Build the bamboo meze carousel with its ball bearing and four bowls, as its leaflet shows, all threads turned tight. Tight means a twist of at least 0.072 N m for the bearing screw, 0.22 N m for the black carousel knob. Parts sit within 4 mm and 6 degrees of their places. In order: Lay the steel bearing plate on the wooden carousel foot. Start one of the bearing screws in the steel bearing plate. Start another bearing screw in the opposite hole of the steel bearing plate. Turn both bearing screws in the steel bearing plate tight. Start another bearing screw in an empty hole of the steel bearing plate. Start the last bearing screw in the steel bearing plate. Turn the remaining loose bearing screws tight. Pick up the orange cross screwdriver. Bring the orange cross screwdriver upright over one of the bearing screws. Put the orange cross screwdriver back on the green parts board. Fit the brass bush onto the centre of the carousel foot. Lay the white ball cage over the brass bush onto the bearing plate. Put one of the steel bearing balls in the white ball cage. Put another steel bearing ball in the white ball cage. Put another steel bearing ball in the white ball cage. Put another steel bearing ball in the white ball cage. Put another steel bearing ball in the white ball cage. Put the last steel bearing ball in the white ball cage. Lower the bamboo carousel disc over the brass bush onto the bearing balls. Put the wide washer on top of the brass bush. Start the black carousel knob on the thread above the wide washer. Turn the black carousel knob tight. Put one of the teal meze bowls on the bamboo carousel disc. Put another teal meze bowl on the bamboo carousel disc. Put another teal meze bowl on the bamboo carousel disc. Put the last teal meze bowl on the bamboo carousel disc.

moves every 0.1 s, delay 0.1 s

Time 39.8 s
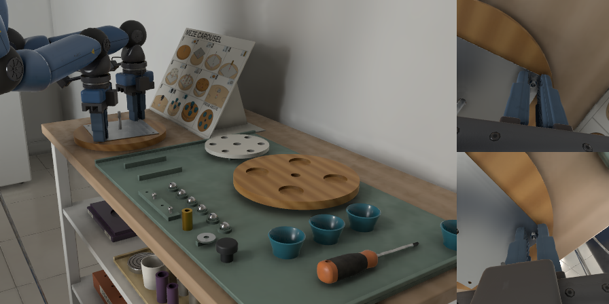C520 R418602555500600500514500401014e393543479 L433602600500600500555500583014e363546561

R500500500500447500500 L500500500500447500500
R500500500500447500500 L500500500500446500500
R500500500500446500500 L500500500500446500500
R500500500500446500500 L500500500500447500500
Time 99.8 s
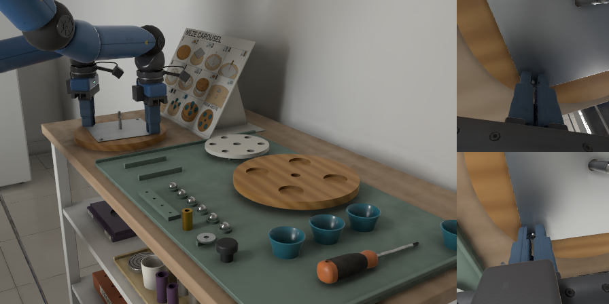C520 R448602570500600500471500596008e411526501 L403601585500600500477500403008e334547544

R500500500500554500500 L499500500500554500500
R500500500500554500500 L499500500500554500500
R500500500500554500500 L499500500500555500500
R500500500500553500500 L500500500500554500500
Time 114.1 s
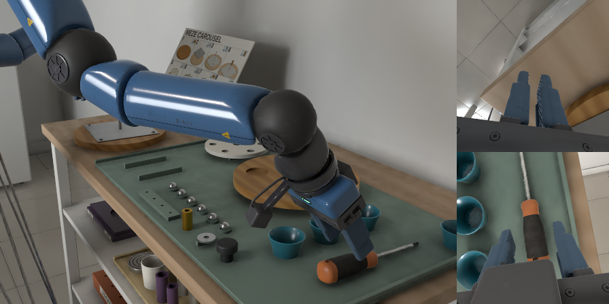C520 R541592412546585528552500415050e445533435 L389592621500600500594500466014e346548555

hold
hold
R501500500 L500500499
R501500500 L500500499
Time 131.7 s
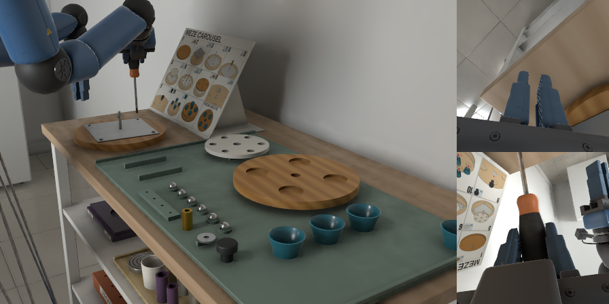C520 R433559600475558578405500469032e413544484 L389593620500600500594500466014e346548554

R516499466500482500500
R518500463500480500500
R519500462500480501500
R518500462500480501500
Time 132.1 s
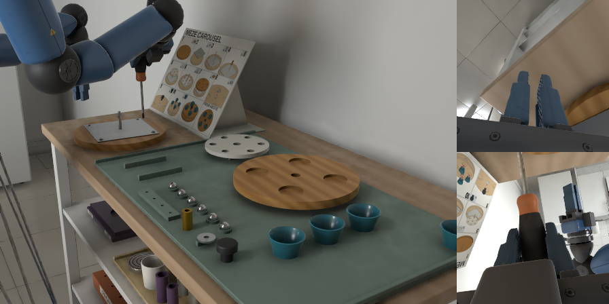C520 R441559584454557568417500444032e419543483 L389592620500600500594500466014e346548554

R516500464500481500500
R514499469500484500500
R508499482500490500500
hold
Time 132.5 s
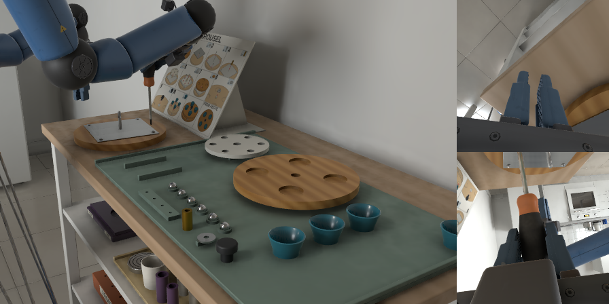C520 R447559572440557556432500427032e426541484 L389592620500600500594500466014e346548554

hold
hold
R501504497
R503508495
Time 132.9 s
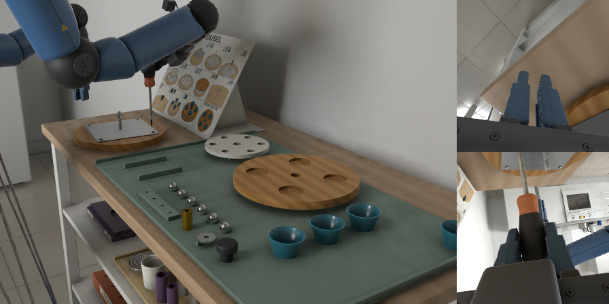C520 R447560571439557555433500426032e426541484 L389592620500600500594500466014e346548554

R503508496
R502507497
R500506498
R499505500
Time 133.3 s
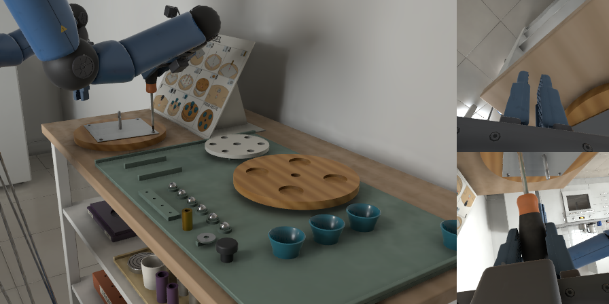C520 R448563570439557556432501426032e426542483 L389592620500600500594500466014e346548554

hold
R500503500499501500500
R500503500499507500500
R500503500499514500500
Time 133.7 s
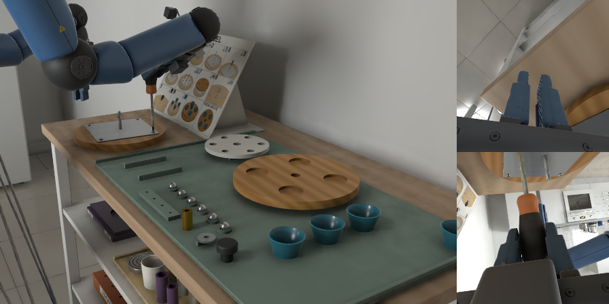C520 R448563570442557559429500429032e424542482 L389592620500600500594500466014e346548554

R500503500499518500500
R500503500499519500500
R499503500499518500500
R500503500499518500500
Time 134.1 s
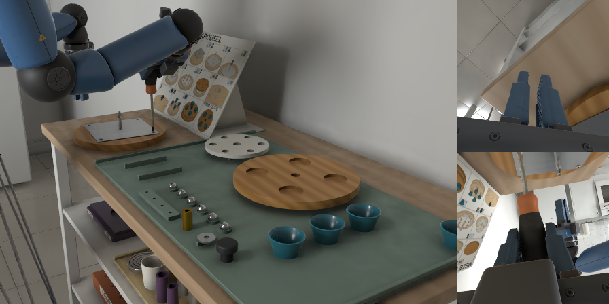C520 R448563570460557572413501451032e415546473 L389592620500600500594500466014e346548554

R500503500498519500500
R501503500498518501500
R501503500499511501500
R500502500
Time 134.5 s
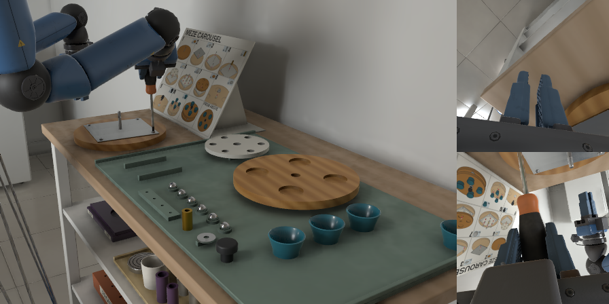C520 R448563570477557579404501472032e408548467 L389592620500600500594500466014e346548554

R500499500499499500500
R500494500499498500500
R500489502499498500500
R499485504
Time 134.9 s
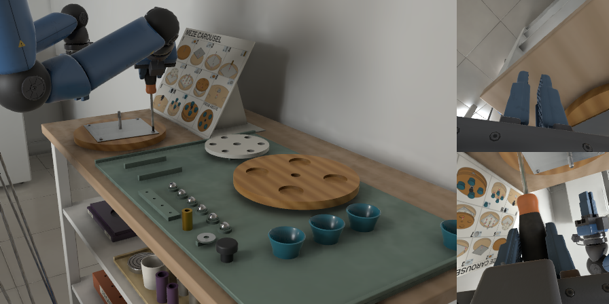C520 R448561571475557578405500470032e409547468 L389593620500600500594500466014e346548555

R498492501
R499497500
hold
hold
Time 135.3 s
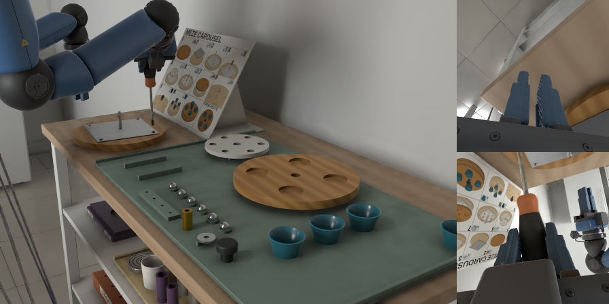C520 R448559571475557578405500469032e410547469 L389592620500600500594500466014e346548554

hold
hold
R504494493500499497500
R509490483501498492500
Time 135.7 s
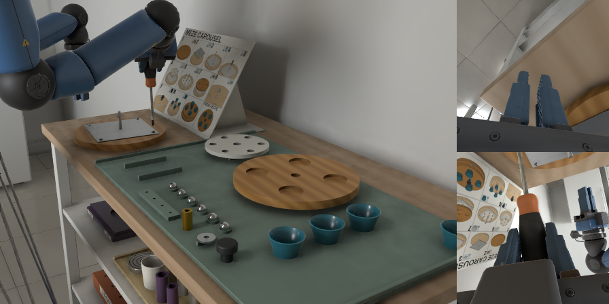C520 R449558570476558578405502469032e410547469 L389592620500600500594500466014e346548554

R518497468502496485500
R527506455502495479500
R531510449500495477500
R532511448499495476500
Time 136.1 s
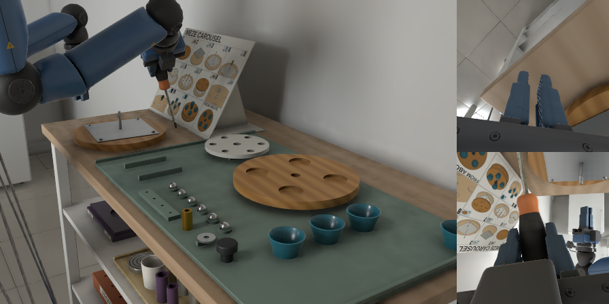C520 R459559552488561578412530463032e405548462 L389592620500600500594500466014e346548554

R532512448498495475500
R532513448496495476500
R532514448494496477500
R532514447493496477500
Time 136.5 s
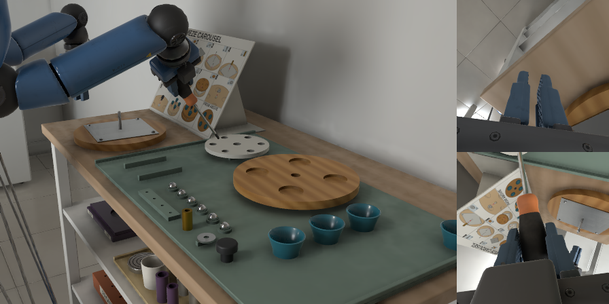C520 R474565529506566575431557455032e398548459 L389592620500600500594500466014e346548554

R532513446492496478500
R533513446491496479500
R533514446490496480500
R532514446488495481500
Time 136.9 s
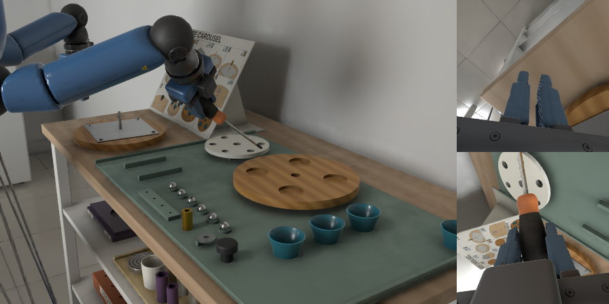C520 R488571505523570567455569443032e397548459 L389592620500600500594500466014e346548554

R532514446487495482500
R532513446487494483500
R532513446486493484500
R532513445484492485500
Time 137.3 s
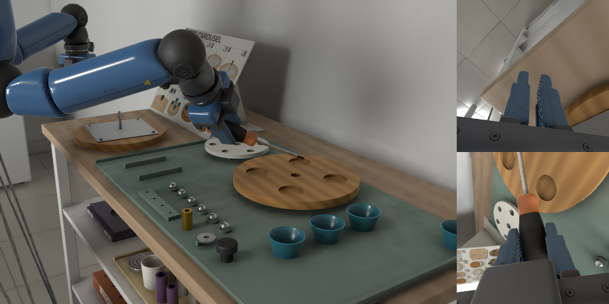C520 R502577481536574556480565427032e403548459 L389592620500600500594500466014e346548554

R531513445484491486500
R531513445484490488500
R531513446484489489500
R531513446483488489500
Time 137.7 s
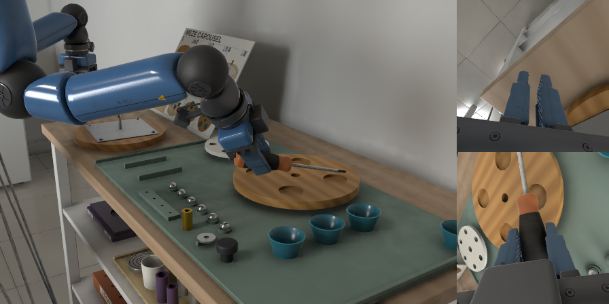C520 R516583457543578545504548412032e415547455 L389592620500600500594500466014e346548554

R530513445483487490500
R530513445483486491500
R530512446484485492500
R530512446484484493500
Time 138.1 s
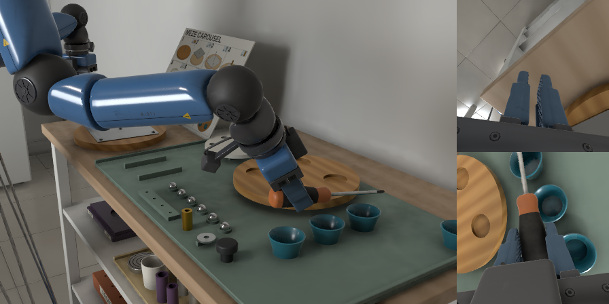C520 R530589433546582535530523407032e430542446 L389592620500600500594500466014e346548554

R529513447484483493500
R527514452485484494500
R518517468490489497500
R508520484494495498500
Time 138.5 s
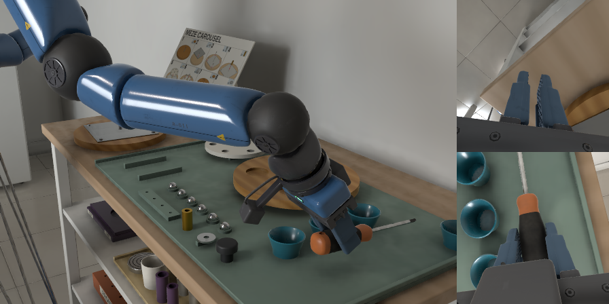C520 R541596413545585529551503414032e445533435 L389592620500600500594500466014e346548554

R502516495497498499500
R500509500
R500505501
R500505500500500500514
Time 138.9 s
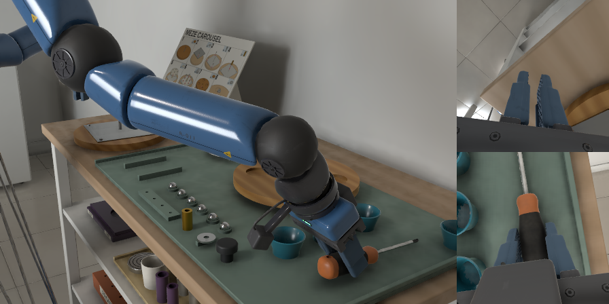C520 R541601412545585528553500415032e447531434 L389592620500600500594500466014e346548554

R501503500
hold
R500500500
hold
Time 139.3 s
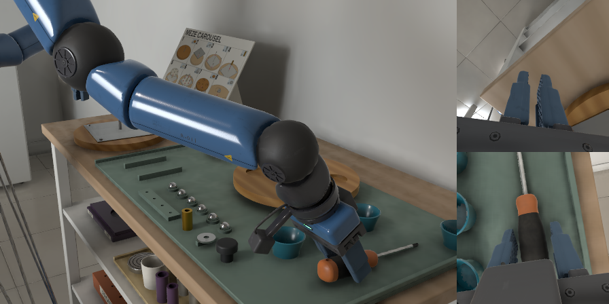C520 R541602412545585528553500415046e448531433 L389592620500600500594500466014e346548554

hold
hold
hold
R500489500
R499477500
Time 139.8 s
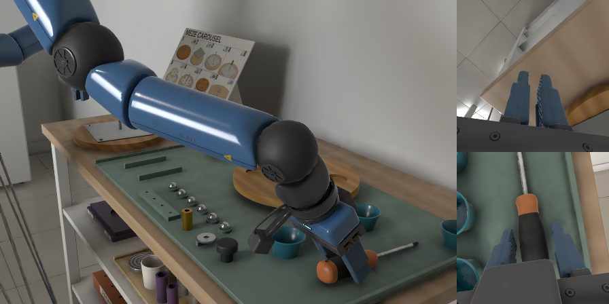C520 R541602412545585528553500415046e447531434 L389592620500600500594500466014e346548554

R497470502500501500500
R493469505501503502497
R477477514501507508500
R460488523501512513500
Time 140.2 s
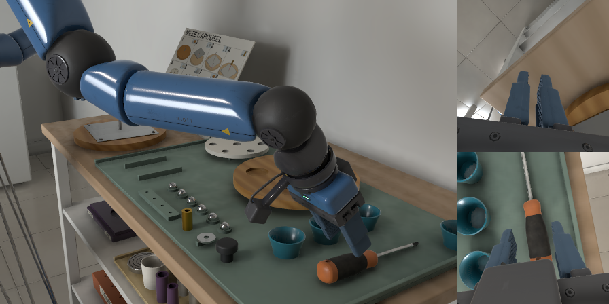C520 R538589413544586526549501413044e441536438 L389592620500600500594500466014e346548554

R451497529501516516494
R448501531501517517491
R447503531500518516500
R447503530498518516500
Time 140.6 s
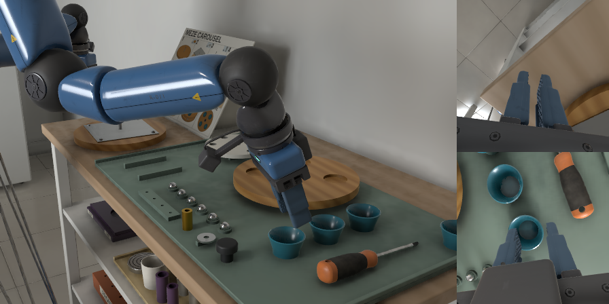C520 R517587426528594518525511404034e426544449 L389592620500600500594500466014e346548554

R447503530497517515500
R448502530496516514500
R448502530494516514500
R452504527494515512500
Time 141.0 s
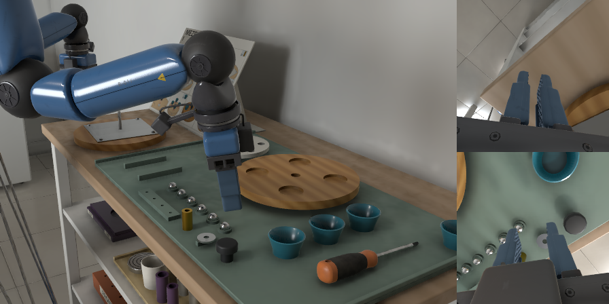C520 R493588439510599507497507400034e410548457 L389592620500600500594500466014e346548554

R466510519496510508500
R481515510498505505500
R492512504
hold
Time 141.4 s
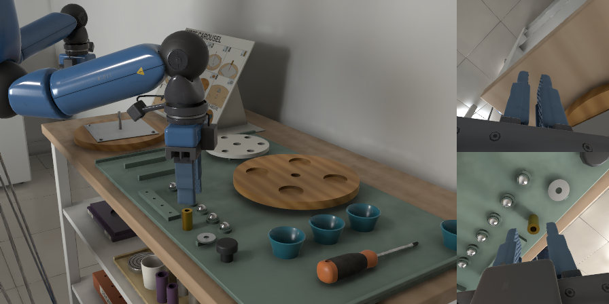C520 R480592446500600500484500401034e403548459 L389592620500600500594500466014e346548554

R501501500500500500500
hold
hold
R499506500
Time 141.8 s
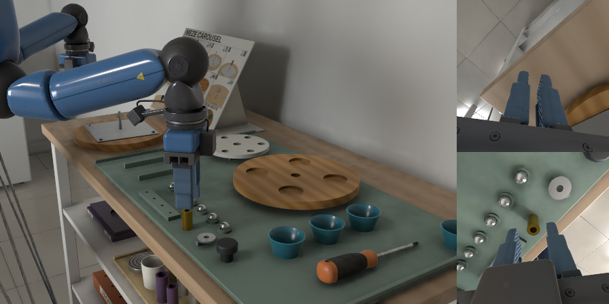C520 R480593446500600500483500401034e403548459 L389592620500600500594500466014e346548554

R499512500
R499514500
R500514500
R499513500
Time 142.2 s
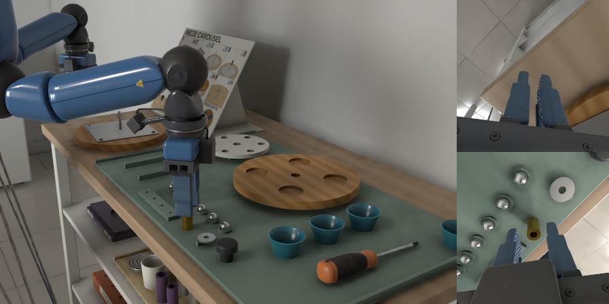C520 R480598446500600500484500401034e402548459 L389592620500600500594500466014e346548554

R499511500
R500507500
R500502500
hold
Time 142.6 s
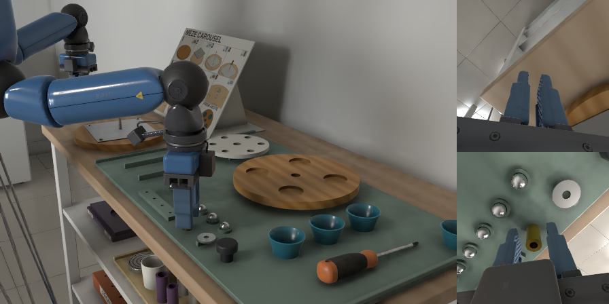C520 R480602446500600500484500401034e401548460 L389592620500600500594500466014e346548554

R500500500500500500466
hold
hold
hold
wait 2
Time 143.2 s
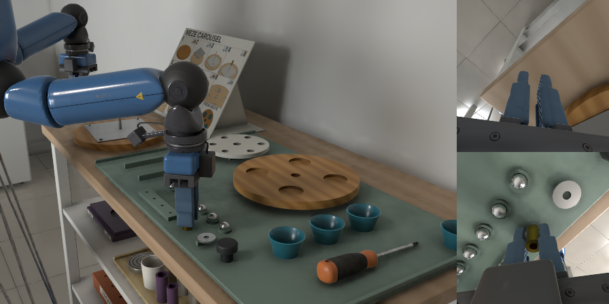C520 R480602446500600500484500401017e401548460 L389592620500600500594500466014e346548554

hold
hold
R499488500
R498478503500499500500
R493477517500494500500
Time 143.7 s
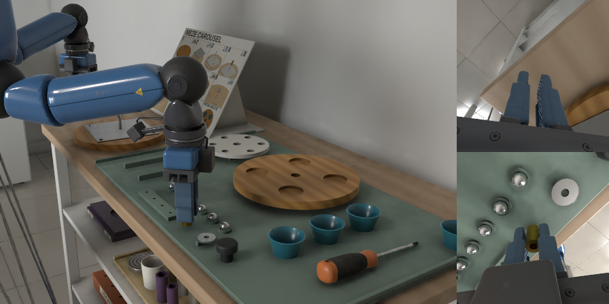C520 R480598447500600500484500401017e401548460 L389592620500600500594500466014e346548554

R487480533500488500500
R482486545500483500500
R479492552500480501500
R479495554501478501500
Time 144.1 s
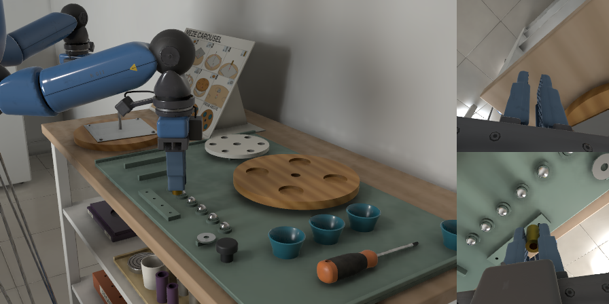C520 R472591465500600499508499400017e394548459 L389592620500600500594500466014e346548554

R479496555501477500500
R478496554501476500500
R478496554501475501500
R479495555501476501500
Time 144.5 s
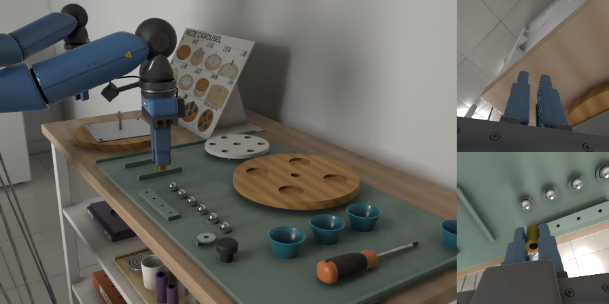C520 R463589489500600499544499410017e392548455 L389592620500600500594500466014e346548554

R479495555501476500500
R479495555501477500500
R479496555501478501500
R478496556501480501500
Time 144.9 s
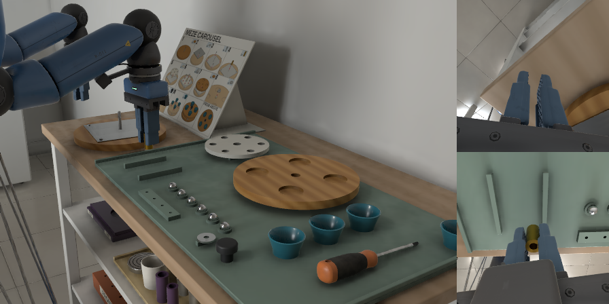C520 R453587514501600499572499431017e399548458 L389592620500600500594500466014e346548554

R478495556501481501500
R479494555501482501500
R479495555501484500500
R478495556501486500500
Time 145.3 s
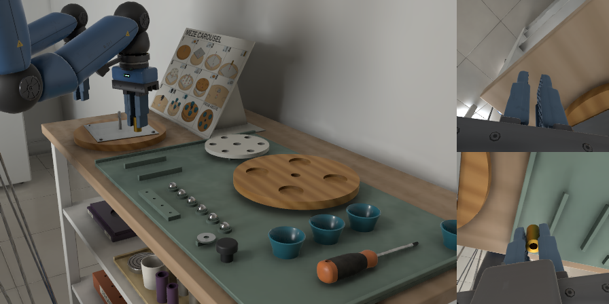C520 R443585538501600499588499453017e407547470 L389592620500600500594500466014e346548554

R478495556501487501500
R479495556500488501500
R479494556500489500500
R478494555501490500500
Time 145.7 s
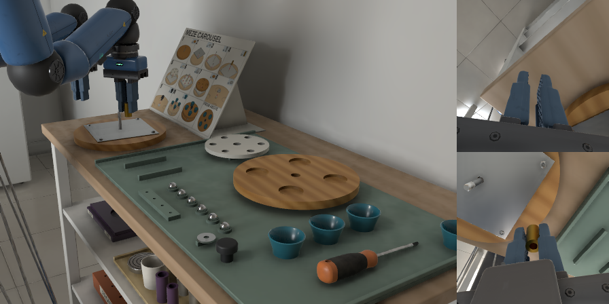C520 R433583562500600499595499470017e410543489 L389592620500600500594500466014e346548554

R480496552501491500500
R485501539501494500500
R491505525501496500500
R496504511
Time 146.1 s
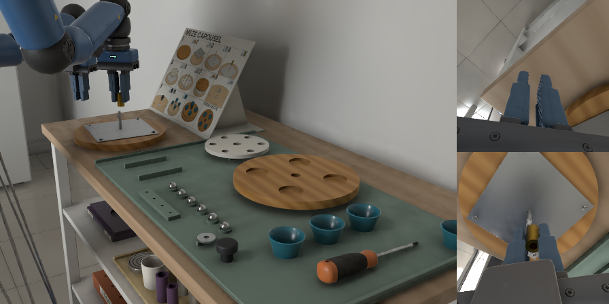C520 R426584580500600499598499480017e410537502 L389593620500600500594500466014e346548554

R499500503
hold
hold
R499501495
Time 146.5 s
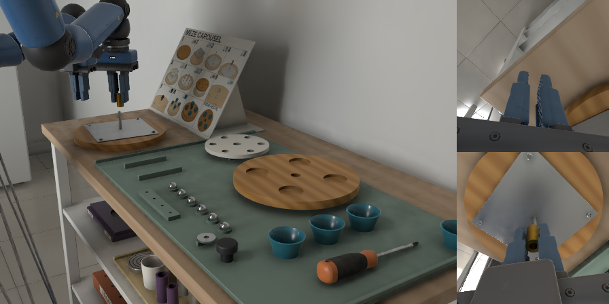C520 R426584580500600500598500480017e410537503 L389592620500600500594500466014e346548554

R499503490
R499505492
R500506497
R500507500
